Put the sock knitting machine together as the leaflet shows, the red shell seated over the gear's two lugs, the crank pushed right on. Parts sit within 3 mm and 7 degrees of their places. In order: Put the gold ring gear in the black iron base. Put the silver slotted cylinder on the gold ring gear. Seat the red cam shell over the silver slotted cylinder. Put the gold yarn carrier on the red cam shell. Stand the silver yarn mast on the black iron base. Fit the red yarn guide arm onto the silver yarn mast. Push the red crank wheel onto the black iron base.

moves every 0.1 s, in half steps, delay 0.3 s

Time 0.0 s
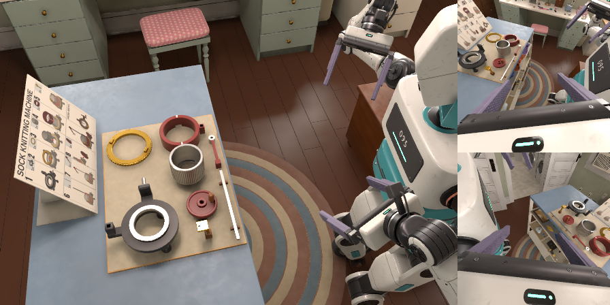C552 R584702466466563430410500544128e608723554 L566699376472564571582478552128e625703285

hold
B502500497
B507500488
B513500476
B520499465
B526499455
R499500503 L497500503 B532499445
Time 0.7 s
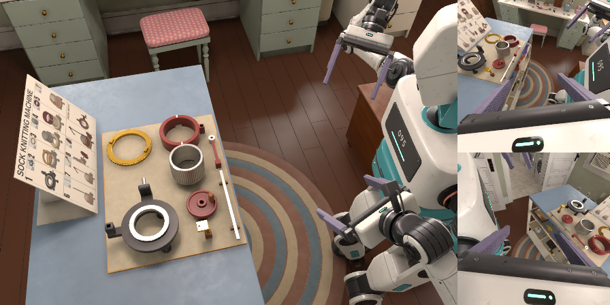C552 R583702468463563431412500547128e610723555 L562699379474564572584478549128e617703286

B536498437
B539497431
B541497427
B543497424
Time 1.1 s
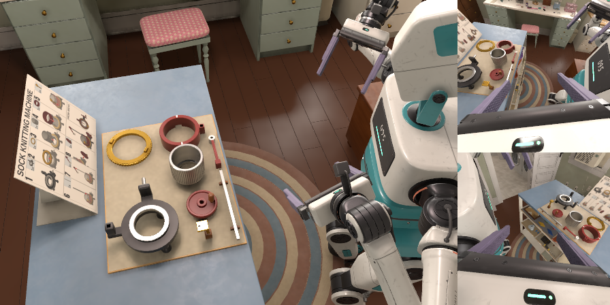C552 R578702478453563438421500561128e619723559 L542699393487564576591478535128e582703293

B543497424
B543497425
B541497427
B538497432
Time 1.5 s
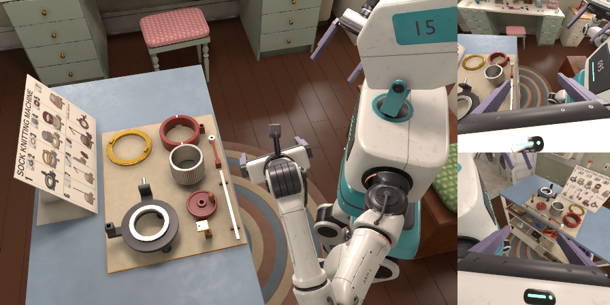C552 R573702495438563452439500579128e632723563 L517699423507564577597478510128e535703312

B535498439
B530499447
B525499456
L501500497 B519499466
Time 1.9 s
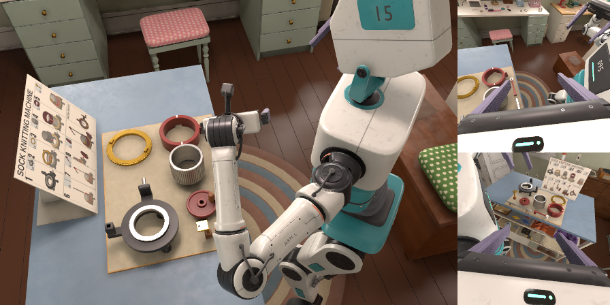C552 R573702508431563464454500589128e644723563 L504699447520564574597478492128e497703339

B513500477
R499500498 B506500489
L500500496 B501500501
B499500511
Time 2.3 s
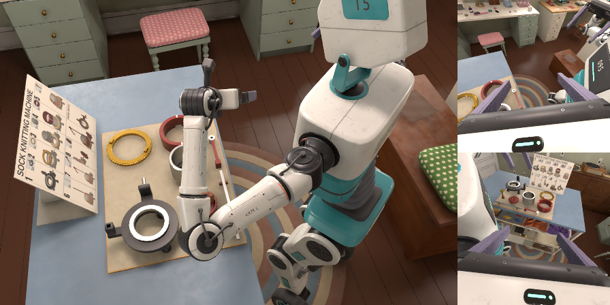C552 R573702515427563472464500593128e651723562 L498699463529564571596478482128e480703355

B500500520
B500500528
B500500537
R499500498 B500500545
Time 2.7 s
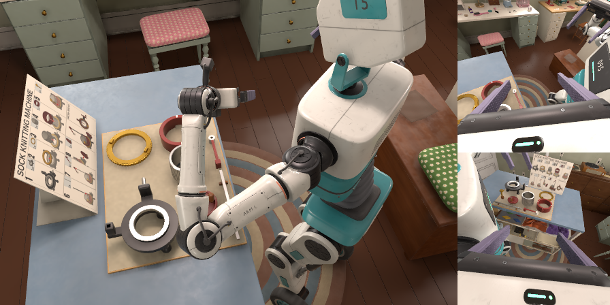C552 R571702514428563470461500592128e648723564 L498699459526564572596478485128e482703352

L501498497 B501500553
L499500498 B501500559
B500500565
B500500570
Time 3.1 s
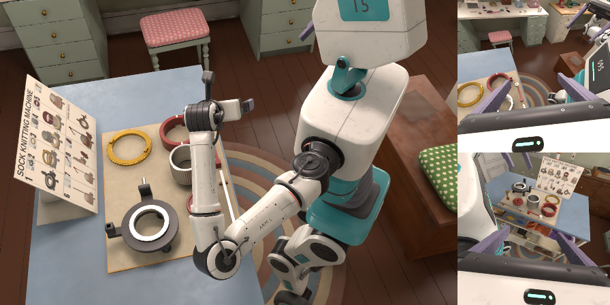C552 R561702511433563461449500586128e630723571 L496699447516564575598478498128e495703338

B500500575
B500500577
L500500500 B500500579
B500500580
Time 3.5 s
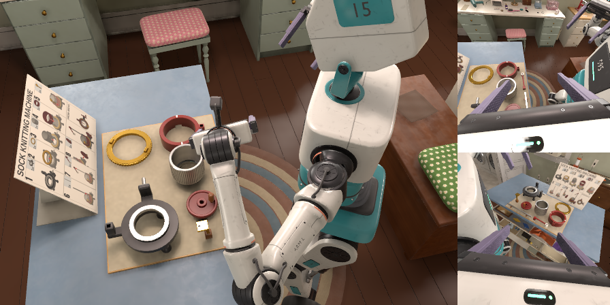C552 R547702503443563447432500573128e602723577 L497699426500564577596478519128e519703320

B500500580
B500500578
B500500576
B500500573
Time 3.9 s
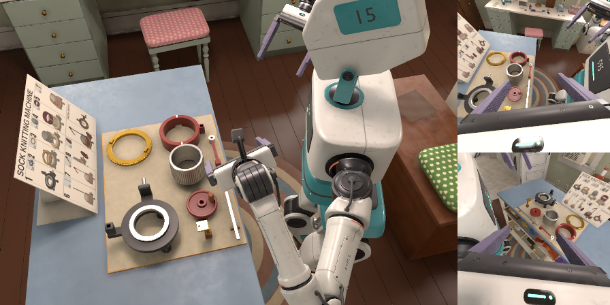C552 R533702491457563435416500555128e568723575 L503699404481564575588478541128e551703307

B500500568
B500500563
B500500557
B500500549
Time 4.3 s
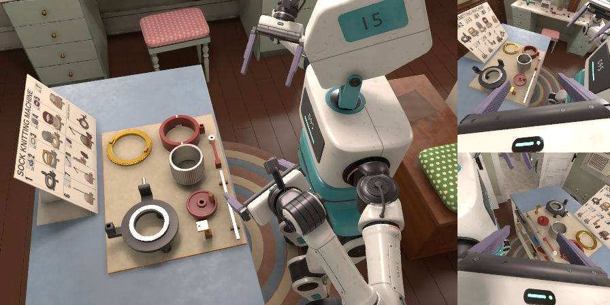C552 R522702475475563426405500532128e539723567 L515699384463564568575478562128e582703301

B500500541
B500500533
L498500501 B500500525
B500500516
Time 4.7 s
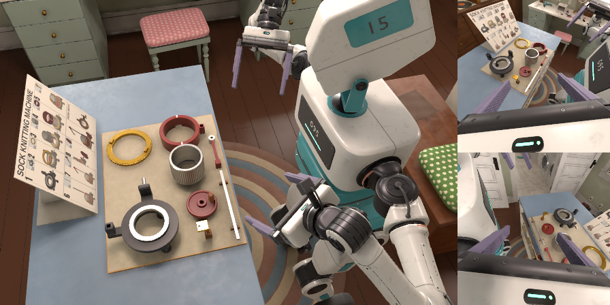C552 R518702466485563424402500520128e520723558 L523699375455564562567478571128e603703302

R501500502 L499500503 B500500507
hold
hold
hold
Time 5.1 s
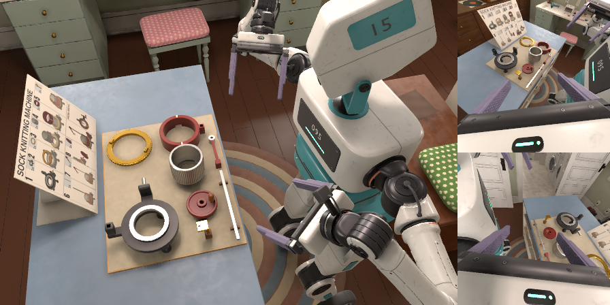C552 R517702462489563423401500514128e513723554 L526699371452564560563478575128e610703303

hold
R481510506 L503482497
R457522512502502499500 L505462491
R434534518504502498500 L504442483
R421540523504502500500e513552486 L509432476
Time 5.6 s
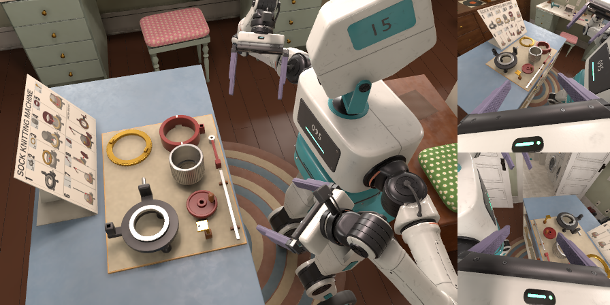C552 R515703463488563423401500515128e513725553 L527697371452564560563478575128e609702303

R414544524504504500500e535536506 L515436463
R412546527504506500462e542522517 L521448454
R412546527506506499500e534508518 L520466455
R409546526506504499500e525498518 L515482463
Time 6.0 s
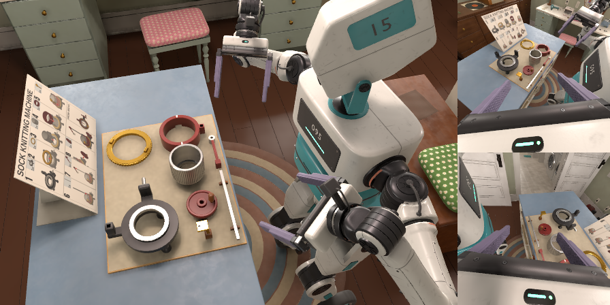C552 R501710467488564424401500515128e516735550 L528685367452564560563478575128e602699302

R407546527505504502500e513492510 L507494480
R409546526505506502500 L501498493
R409546526506506499500
R409546526506506499500
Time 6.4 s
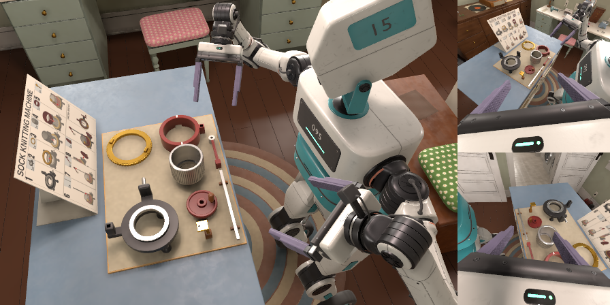C552 R482720473488567427402501518090e522736553 L532679358452564560563478574128e603698302

R409544526505506502500
R409544526505506502500
R407544527506506499500
R407544527506506499500
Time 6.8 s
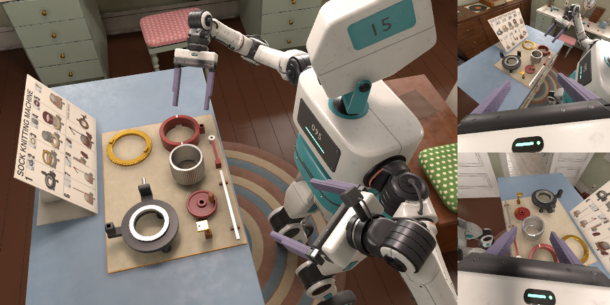C552 R460732479486570430402501521090e520733554 L532679357452564560563478575128e603698302

R407542527505506502500e463488481
R406542525505508502500e455502467
R406544525505508502500
R407544527505506502500
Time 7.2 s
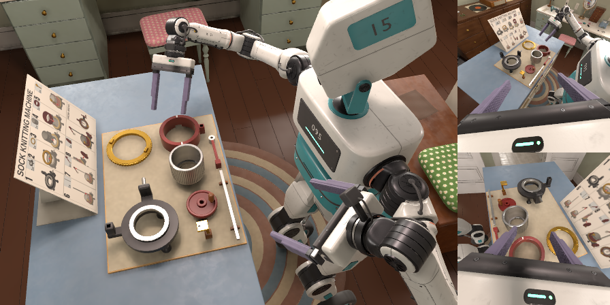C552 R440742485484573433403501524090e514728552 L532679358452564560563478575128e603698302

R409542526504506500500
R414542524504506500500
R436540514505506502500
R461534506505504502500
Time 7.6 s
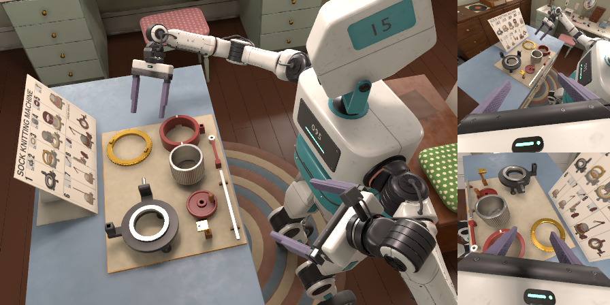C552 R423751490483575436404501527090e502729541 L532679358452564560563478575128e603698302

R482518503
R492506501
hold
hold
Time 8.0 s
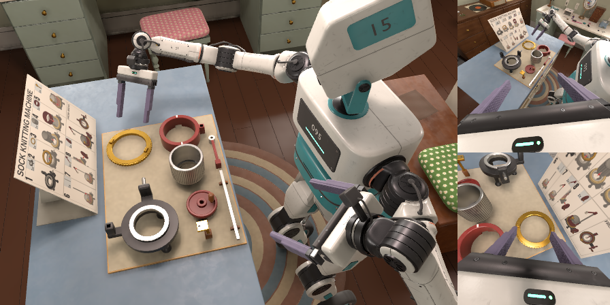C552 R412759492482576438404501529090e496728535 L532679358452564560563478575128e603698302

hold
R494516487
R490534472500502500500
R486550462
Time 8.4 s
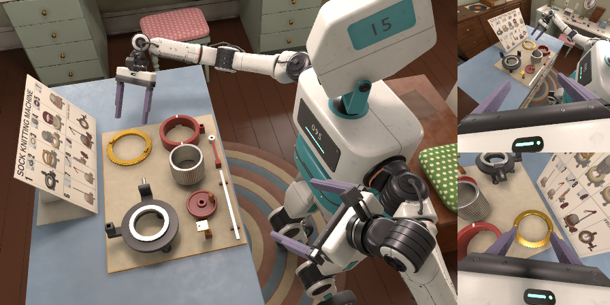C552 R411759492481577439405500530090e496728535 L532679358452564560563478575128e603698302

R484554459
R485550461
R488542466
R491532473
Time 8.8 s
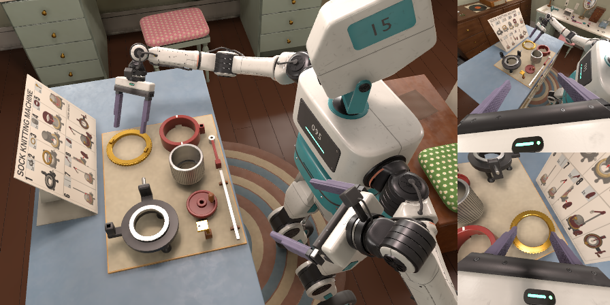C552 R408769485481577439405500530090e495732531 L532679358452564560563478575128e603698302

R493524479501500502514
R497514488
hold
hold
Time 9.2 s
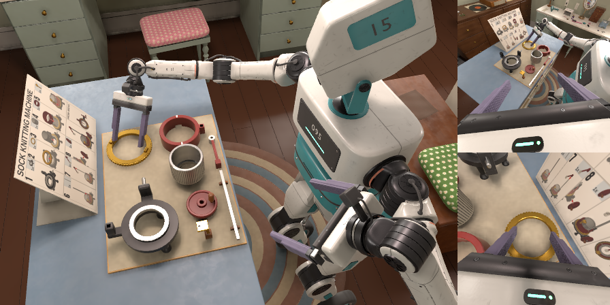C552 R406776479480577439405500530090e494734526 L532679358452564560563478575128e603698302

hold
hold
R496500502500502500512
hold
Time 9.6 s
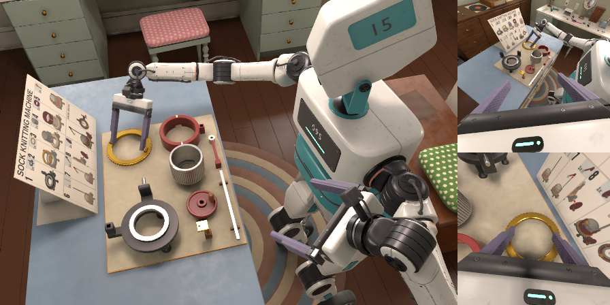C552 R406777478481577439405500530102e494735526 L532679358452564560563478575128e603698302

R496502502
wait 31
R496478502500504500500
R497450499500506500500
R499418492498512501500e501488513
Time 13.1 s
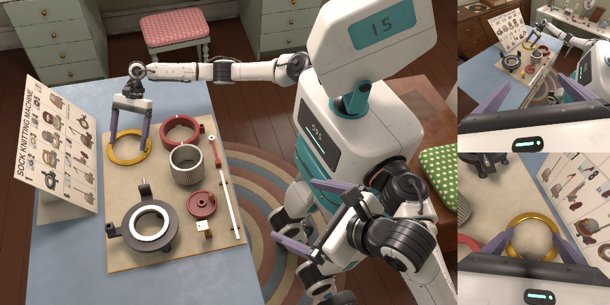C552 R406777478480577439405500530105e494735526 L532679357452564560563478575128e603698302

R504406485499518503500
R509410470499520503500
R512420458498522501500
R519434442497524499500
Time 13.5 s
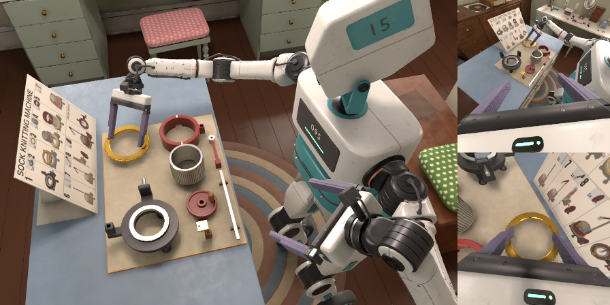C552 R406764477475577441408500539105e494733529 L532679358452564560563478575128e603698302

R524448433498524501500
R528464425498524501500
R529474420498522501500e492516471
R530482417497520499500
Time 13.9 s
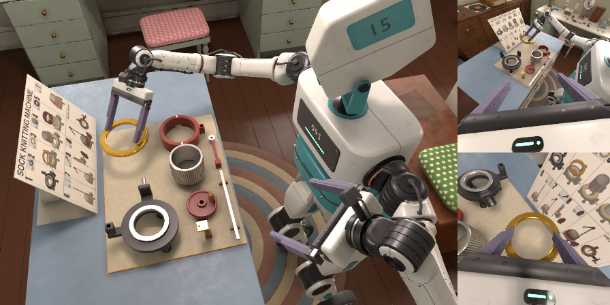C552 R409751467466577447415500553105e494732530 L531679358452564560563478575128e603698302

R530484417497520499500
R531486419498520501500
R531484419498520501500
R532486419498520501500
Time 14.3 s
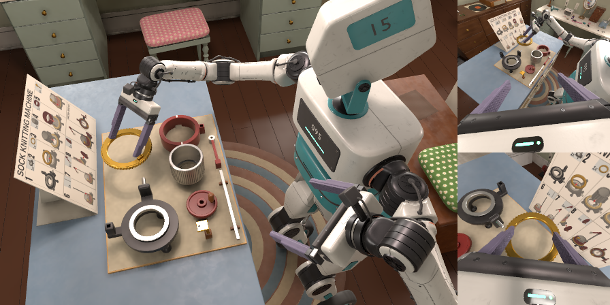C552 R416747447456578455428499569105e491734522 L531679358452564560563478575128e603698302

R532484419498520501500
R533486420498520501500
R531486421498522501500
R532486419497522499500e483478429
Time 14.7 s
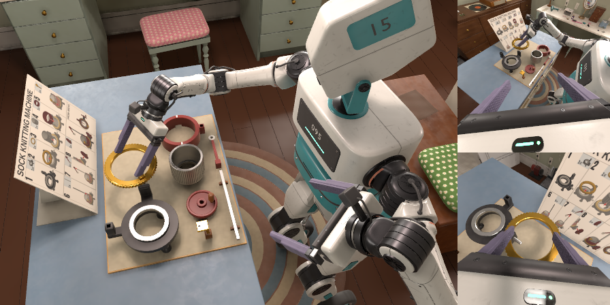C552 R421745431449577462439499579105e487735508 L531679358452564560563478575128e603698302

R532486419498520501500e478456440
R531490421498520501500e480444443
R531500426498522501500e485440439
R529524435498524501500e491450445
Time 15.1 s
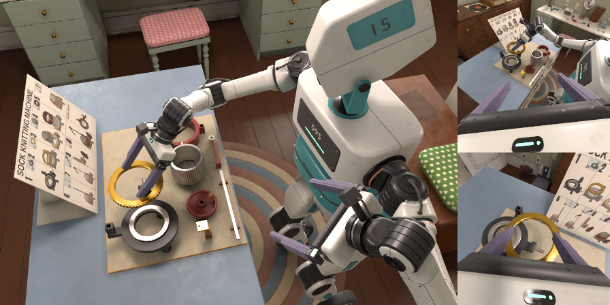C552 R428743413443577471454499589105e483730492 L531679357452564560563478575128e603698302

R524548448498522501500e499472452
R512554471498518501500e503492471
R505546491498512501500e502500488
R503526501e499496503
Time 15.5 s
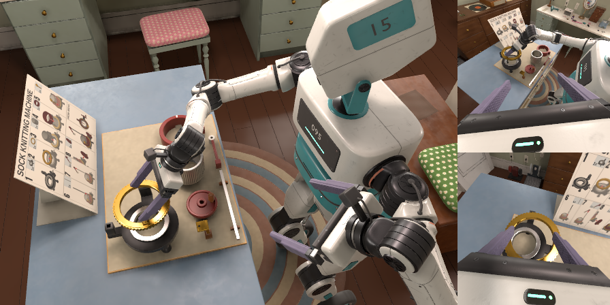C552 R434747398438577482471499596105e481720479 L532679357452564560563478575128e603698302

R503506501499500498500e497490503
Re497490503 L503500501
hold
hold
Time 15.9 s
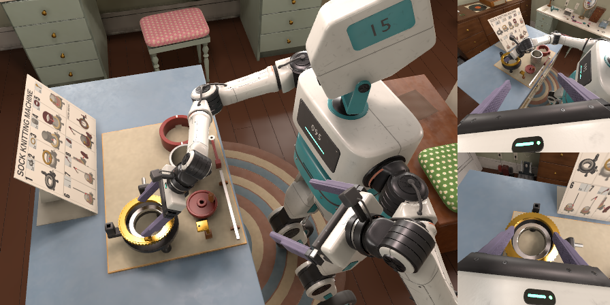C552 R435756395437577487479500598105e481719478 L531679358452564560563478575128e603698302

hold
hold
hold
hold
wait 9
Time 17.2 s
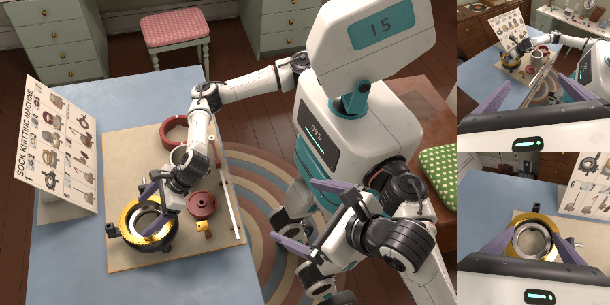C552 R435756395438577486479500598105e481719478 L532679358452564560563478575128e603698302

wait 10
R503496501
R507502501501500502500
R510506502
R507506501
R503506501
R502508499
R502510499
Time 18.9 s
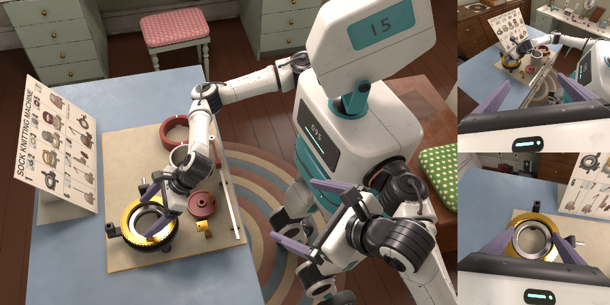C552 R436758396437577487479499598105e481720478 L532679358452564560563478575128e603698302

R503512501
R503512501
R501504502499500503500
hold
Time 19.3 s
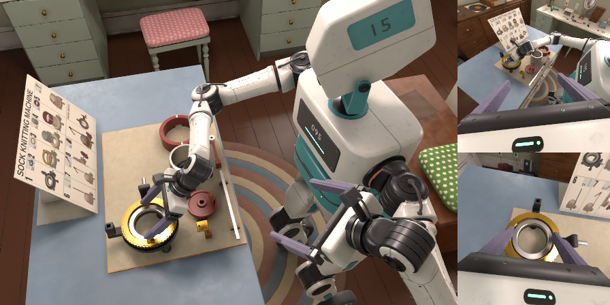C552 R436761395437577487478499598105e481721479 L532679358452564560563478575128e603698302

R503496501
hold
hold
R502496499
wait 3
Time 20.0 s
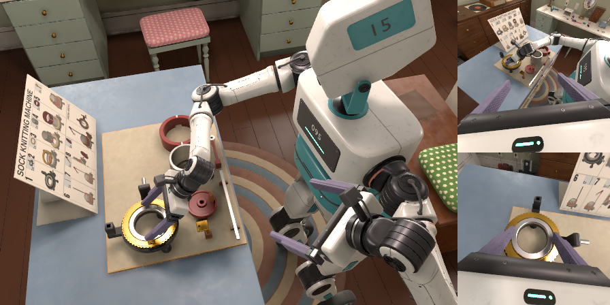C552 R436762396437576486478500598105e481722479 L532679358452564560563478575128e603698302

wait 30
R500496500500500500491
hold
hold
hold
hold
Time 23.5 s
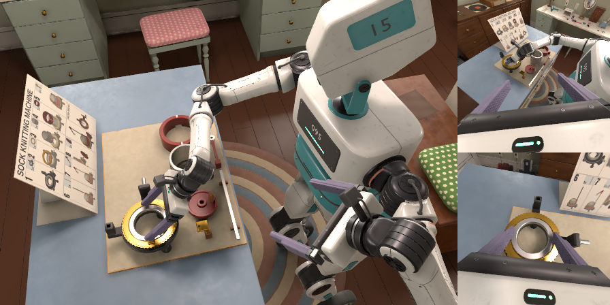C552 R436762396437576486478500598103e481722479 L532679358452564560563478575128e603698302

R502490504502498499500
R501466508
R496452530500490500500
R493456564500478500532
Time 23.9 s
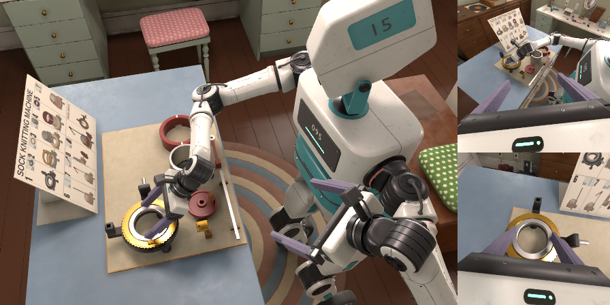C552 R436760396437576486478499598096e481721479 L532679358452564560563478575128e603698302

R494464587500470500500
R504470594500464500500
R517480591501462497500
R528490586501464497500
